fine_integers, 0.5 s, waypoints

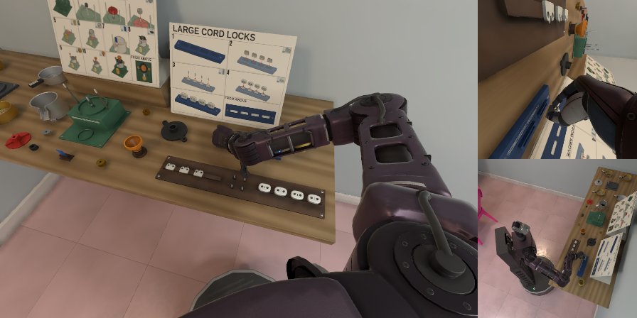R 547 -164 41, 61 -45 -65, 59 81 0, 5, tips 12 26 105, 14 50 105, 6 37 57, -8 34 50, -18 34 45. Base. Head -22 54. Camera 118 -30 551, 54 -22 -81, -38 -93 0
54685,-16406,4089,7147,21873,-3314,522,1203,2577,10485,1362,5038,10545,551,3681,5691,-808,3426,5036,-1824,3413,4548,0,0,0,-3887,9506

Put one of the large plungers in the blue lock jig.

54885,-16358,3531,8860,23790,-2497,49,1333,3260,10284,1429,4487,10372,544,3678,5738,-812,3433,5031,-1811,3414,4535,-2,1,0,-3880,9505
